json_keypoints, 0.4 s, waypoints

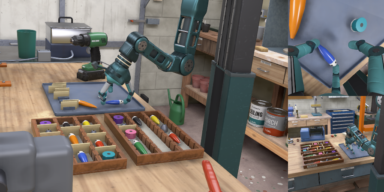R 397 103 37, 8 -40 -91, -76 -61 20, 77, tips 0 -50 152, 35 20 152, -43 25 153. Base. Camera 538 1486 490, -18 -94 -30, -98 16 8
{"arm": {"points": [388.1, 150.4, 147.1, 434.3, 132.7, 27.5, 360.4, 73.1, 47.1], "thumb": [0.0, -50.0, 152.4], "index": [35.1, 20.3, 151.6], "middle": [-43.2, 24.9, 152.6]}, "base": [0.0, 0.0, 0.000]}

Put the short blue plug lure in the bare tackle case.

{"arm": {"points": [381.3, 165.8, 183.4, 422.9, 149.4, 64.1, 362.0, 91.6, 81.6], "thumb": [0.0, -48.0, 152.6], "index": [39.8, 23.3, 152.1], "middle": [-40.2, 22.9, 152.5]}}
